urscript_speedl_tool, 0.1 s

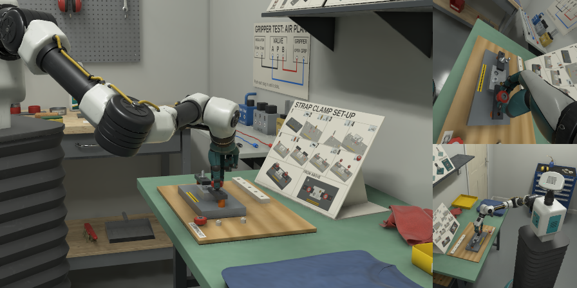R 4 389 1458, -1 100 -1, 5 1 100, 24, tips 15 28 124, 24 67 126, 6 66 125, -10 41 59, -21 40 53. Base. Camera 481, 0 19 98, 100 0 0

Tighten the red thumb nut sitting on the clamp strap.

speedl(in_tool([0.000, 0.000, 0.000, 0.04, 0.02, 1.44]), a=5)
rq_move(232)
set_thumb([0.000, 0.000, 0.000])
set_index([0.000, 0.000, 0.000])
set_middle([0.000, 0.000, 0.000])
set_ring([0.001, 0.006, -0.015])
set_little([0.000, 0.000, 0.000])
set_base([0.000, 0.000, 0.00])
